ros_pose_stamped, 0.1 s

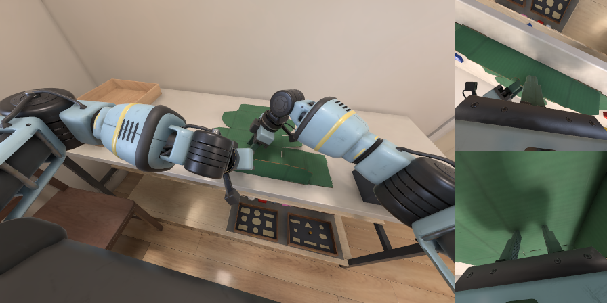R 619 22 18, -1 38 -92, -100 -1 0, 44. L 501 42 66, 58 -22 -78, -1 96 -28, 0. Base. Camera 219 17 429, 65 15 -74, 22 -98 0
right_pose: {position: {x: 0.6191, y: 0.0220, z: 0.0176}, orientation: {x: -0.699, y: 0.689, z: 0.139, w: 0.137}}
right_gripper: {position: 0.0437}
left_pose: {position: {x: 0.5014, y: 0.0416, z: 0.0657}, orientation: {x: -0.049, y: 0.943, z: -0.134, w: 0.301}}
left_gripper: {position: 0.0000}
base: {forward: 0.0000, left: 0.0000, turn_left: 0.000}

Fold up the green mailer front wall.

right_pose: {position: {x: 0.6186, y: 0.0220, z: 0.0078}, orientation: {x: -0.700, y: 0.688, z: 0.139, w: 0.132}}
right_gripper: {position: 0.0441}
left_pose: {position: {x: 0.5264, y: 0.0425, z: 0.0602}, orientation: {x: -0.061, y: 0.932, z: -0.153, w: 0.323}}
